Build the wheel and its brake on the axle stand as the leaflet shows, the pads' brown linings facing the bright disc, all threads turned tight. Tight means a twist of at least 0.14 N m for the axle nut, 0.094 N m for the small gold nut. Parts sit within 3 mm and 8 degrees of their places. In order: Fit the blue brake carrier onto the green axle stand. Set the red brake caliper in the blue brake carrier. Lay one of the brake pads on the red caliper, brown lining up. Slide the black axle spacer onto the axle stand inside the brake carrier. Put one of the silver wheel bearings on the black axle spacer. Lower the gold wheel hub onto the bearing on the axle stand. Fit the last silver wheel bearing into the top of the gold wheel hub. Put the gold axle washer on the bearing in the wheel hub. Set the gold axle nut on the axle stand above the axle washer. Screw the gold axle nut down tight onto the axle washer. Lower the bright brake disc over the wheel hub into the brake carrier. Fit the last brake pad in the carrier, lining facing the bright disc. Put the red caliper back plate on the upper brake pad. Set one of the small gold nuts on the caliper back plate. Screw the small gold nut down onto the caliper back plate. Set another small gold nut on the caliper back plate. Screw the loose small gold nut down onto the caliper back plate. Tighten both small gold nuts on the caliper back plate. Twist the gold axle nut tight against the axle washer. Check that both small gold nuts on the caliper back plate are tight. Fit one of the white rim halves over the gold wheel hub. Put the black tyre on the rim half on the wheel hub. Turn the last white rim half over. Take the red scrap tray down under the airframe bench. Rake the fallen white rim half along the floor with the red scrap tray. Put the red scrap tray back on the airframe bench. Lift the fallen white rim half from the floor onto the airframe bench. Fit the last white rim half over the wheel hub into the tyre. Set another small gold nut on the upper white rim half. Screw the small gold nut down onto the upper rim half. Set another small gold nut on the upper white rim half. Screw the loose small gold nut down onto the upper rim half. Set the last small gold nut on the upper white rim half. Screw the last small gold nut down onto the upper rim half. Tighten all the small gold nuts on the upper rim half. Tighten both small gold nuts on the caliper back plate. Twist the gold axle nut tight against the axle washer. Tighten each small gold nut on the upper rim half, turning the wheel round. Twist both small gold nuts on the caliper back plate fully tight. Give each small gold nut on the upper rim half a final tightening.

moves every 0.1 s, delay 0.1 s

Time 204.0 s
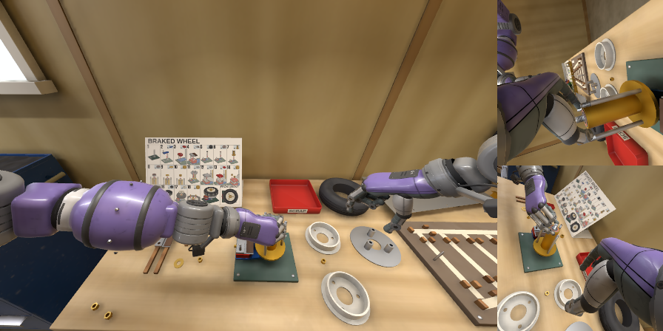C533 R570571314500600500431500572042t515508625i515587625m506544574r490540566e626537236 L518590326545551574415499552027t515482624i515424625m507456574r490460566e408538290 E501533

Rt500483498i500516498
Rt500488498i500510498
hold
hold
hold
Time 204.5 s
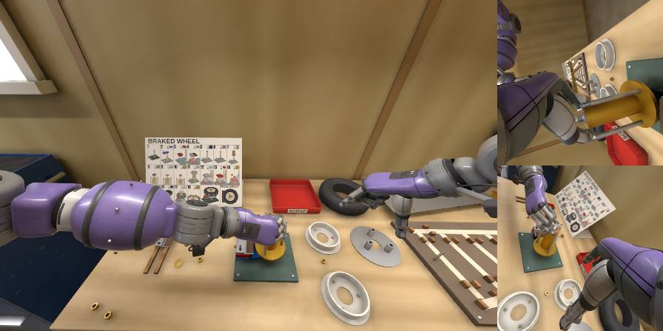C533 R570571314500600500431500572072t515488623i515605624m506544574r490540566e626537237 L518590326545551574415499552027t515482624i515424625m507456574r490460566e408538290 E501533

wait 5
R497501499t500503501i500497501 L500498500
R485506496500499500500t500511502i500488502 L500490500
R470511493500498500500t500515501i500484499 L498480500499499500500
R456516491500497500500t500512499i500486496 L490472499496496500500
R450518489500497500500t500509494i500489488 L481471498492492499500
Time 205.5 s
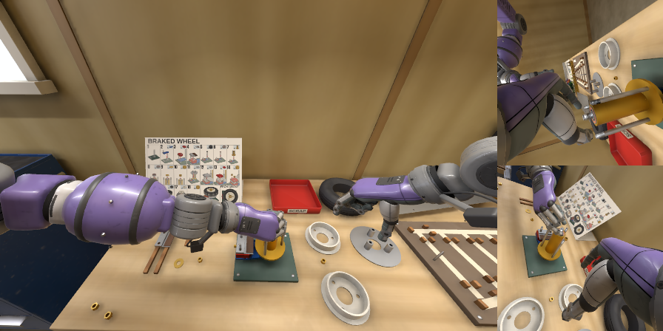C533 R562574312500600500430500571051t515501625i515590624m506544574r490540566e625540239 L517584325544551574414500551027t515482624i515424625m507456574r490460566e408534290 E501533

R446519488500496500500t500509488i501489484 L474476497489489499500
R447518488500496500500t501511484i501490488 L471483496488487499500
R447519488500496500500t501509488i501497495 L468487497487486498500
R448519488500497500500i500498499 L468489497487486498500
R446519489500496500500t500503498 L468491497486486498500e483478477
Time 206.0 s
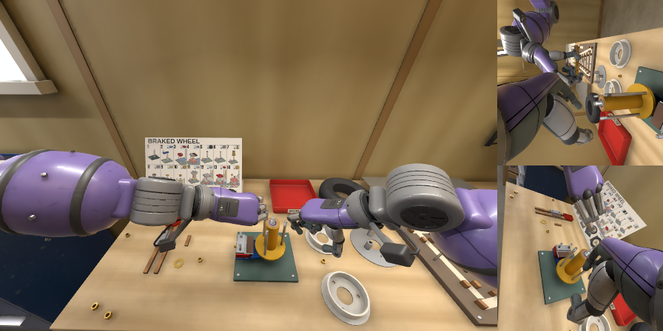C533 R534584306501600500425500566028t516516608i516576608m506544574r490540566e617555254 L502575324530565570405511530027t515482624i515424625m507456574r490460566e398522282 E501533

R447519491500496500500t500501499i501497499 L468492497486486499500e486478478
R448519494500496501500t500503499i501495498m500500498r500500498 L468493498487486499500
R450519497500497501500t500501500i500499500m499500500r500499500 L468497498487486499500
R451517501501497500500i499502501m500500501r500500501 L467496497487485499500e485496475
R452518505500497500500m500500501r500500501 L467497497486485499500e484505475
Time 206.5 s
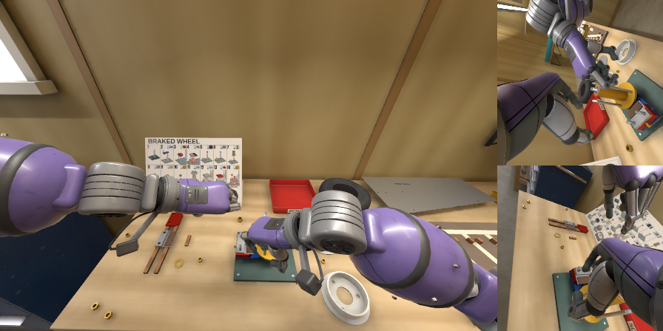C533 R507594303500600500421500561024t516519606i517573607m506544574r490540566e597571270 L485572322515580558402517502027t515482624i515424625m507456574r490460566e390513269 E501533

R454518508500496500500i500501500 L467498498486486498500e482513474
R456517510 L468499498487486498500e485516476
R457516512501497500500 L467499498487486499500e486515476
R457516513501497501500 L467500498486486499500e488513478
R458515515501497501500 L468499498487486499500e491509480
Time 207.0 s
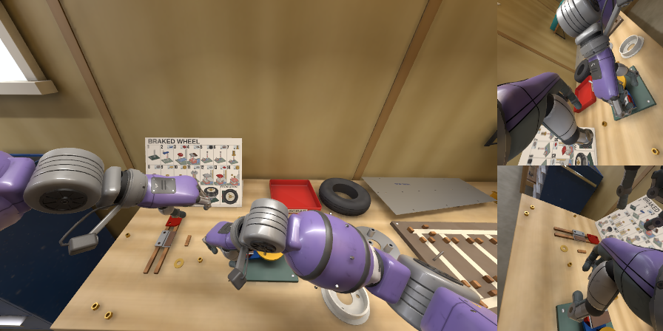C533 R484603308501600500418501557025t516519607i516574607m506544574r490540566e575578280 L467572320505592540405517473027t515482624i515424625m507456574r490460566e382519256 E501533

R458516515500497501500 L467500498487486499500
R459515514500497500500 L467500499487486499500
R458516514500497500500 L467500498486486498500
R459515514501497501500e463497507 L467499498487486498500
R460515514501497501500 L467499499487486499500
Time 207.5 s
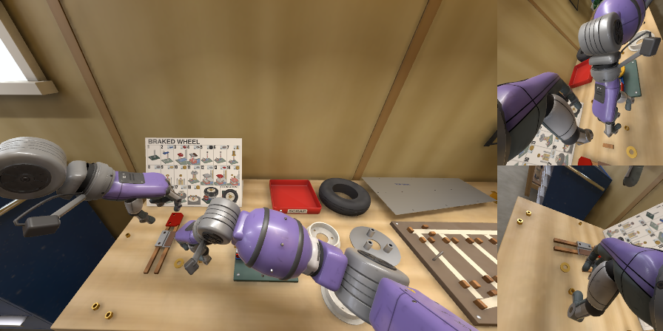C533 R461612316501600500415501552025t516519607i516574607m506544574r490540566e555580284 L450572318501599517416510447027t515482624i515424625m507456574r490460566e377524246 E501533

R462514514e465492505 L469500499488487499500
R467512512500498501500e471486507 L473500499489488499500
R481507507e485489506 L483500499493493500500
hold
R501500501
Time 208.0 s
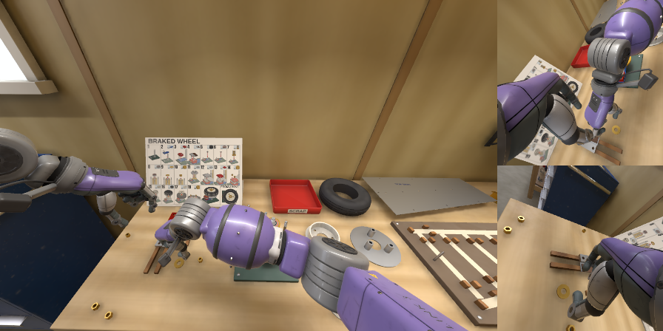C533 R446617321500600500413500549025t516519607i516574607m506544574r490540566e539574288 L437572317501600500427500431027t515482624i515424625m507456574r490460566e376526241 E501533

L501500500500500500500
R500503500
R500515500e501498501
R500529500e501495503
R501535501e501494504
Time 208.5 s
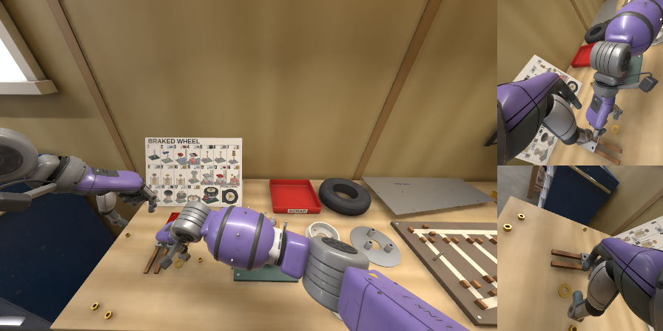C533 R446621321500600500413500549025t516519607i516574607m506544574r490540566e539574288 L437572317501600500427500431027t515482624i515424625m507456574r490460566e376526241 E501533

R501533501e498495503
R500525500e497499501
R500516500501500500500e497502498
R500509499
R500502500
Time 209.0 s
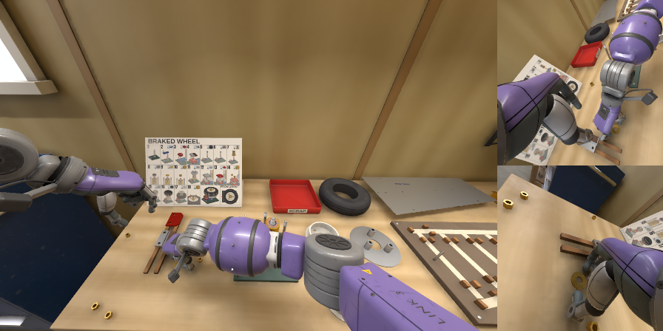C533 R446635321500600501413500549025t516519607i517574607m506544574r490540566e538573288 L437572317501600500427500431027t515482624i515424625m507456574r490460566e376526241 E501533

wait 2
Rt501502500i500498501
Rt501505500i500496501
Ri501495501
Ri500495500
Rt500503500i500495500
